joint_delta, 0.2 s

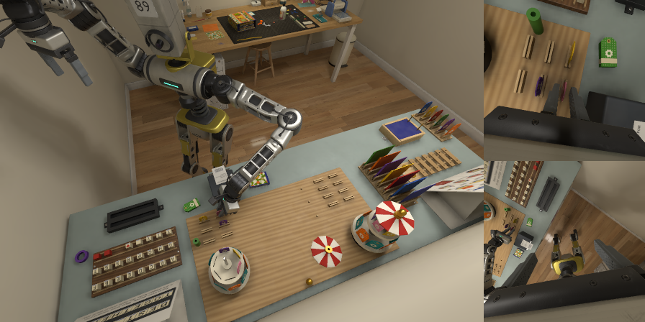R joints 154 1 -130 46 -23 115 -143, 398 -67 566, 0 0 -100, 0 -100 0, 110. L joints 63 84 -86 105 -87 46 -28, 413 368 54, 30 -30 -91, -70 -71 0, 20. Torso joints 467. Base. Camera 682 620 921, -51 -27 -82, -44 90 -2

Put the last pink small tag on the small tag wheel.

R500500500501500500500500 L502498501499499507503480
